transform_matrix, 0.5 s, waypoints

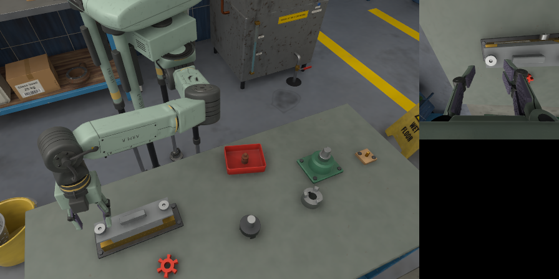R 527 -526 1004, 7 -13 -99, 44 90 -8, 57. Base. Camera 958 -509 1670, -48 43 -77, 68 73 -2
matrix: -0.896 0.438 0.073 0.527 0.427 0.895 -0.127 -0.526 -0.121 -0.083 -0.989 1.004; gripper: 0.057
base: 0.000 0.000 0.000

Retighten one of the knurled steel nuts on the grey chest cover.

matrix: -0.966 -0.097 0.241 0.507 -0.195 0.882 -0.429 -0.492 -0.171 -0.461 -0.871 1.049; gripper: 0.080
